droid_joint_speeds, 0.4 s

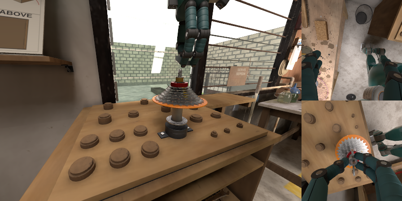R joints 116 92 -67 130 115 -95 -88, 364 -248 205, -2 -1 -100, -90 43 1, 10, tips 0 -13 146, 12 13 147, -12 14 146. L joints 59 137 -7 111 -39 102 -64, 301 367 361, 0 0 -100, 0 -100 0, 126, tips 0 75 145, 12 -74 147, -12 -74 147. Torso joints 405. Base. Head -30 16. Camera 180 -46 180, 83 -48 -27, -50 -87 0

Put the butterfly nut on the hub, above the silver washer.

[-0.04, -0.12, 0.03, -0.03, -0.04, 0.01, -0.28, 1.00, 0.000, 0.000, 0.000, 0.000, 0.000, 0.000, 0.000, 0.000, 0.000, -0.01, 0.00, 0.00, 0.00, 0.00, 0.00, 0.00, 0.00, 0.000, 0.000, 0.000, 0.000, 0.000, 0.000, 0.000, 0.000, 0.000, 0.001, 0.000, 0.000, 0.000, 0.00, 0.00]
